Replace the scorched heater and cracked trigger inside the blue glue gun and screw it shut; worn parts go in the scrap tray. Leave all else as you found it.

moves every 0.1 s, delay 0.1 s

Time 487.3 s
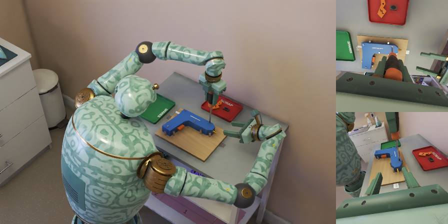C545 R567852575427541555560500580056e570847485 L549837599501600500558500419030e480787622

L500504500
hold
L499503500500501500500
L499498500
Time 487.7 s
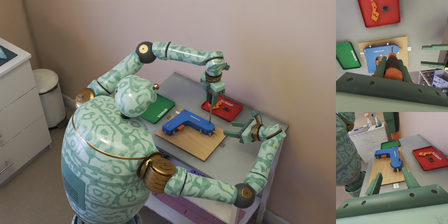C545 R567852575427541555560500580056e570847485 L549837599500600500554500416030e480787622

L500494500500497500500
L500493499500477501500
L500496498500454500500
L501499499500443500500
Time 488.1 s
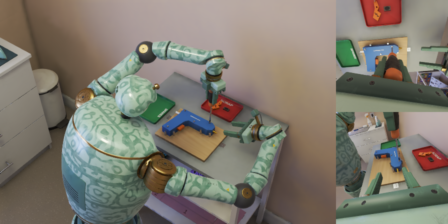C545 R567852575427541555560500580056e570847485 L550835599500600500571500429030e481787620

L501499500500441500500
L501499500500440500500
L501499499500440500500
L502499500500440500500
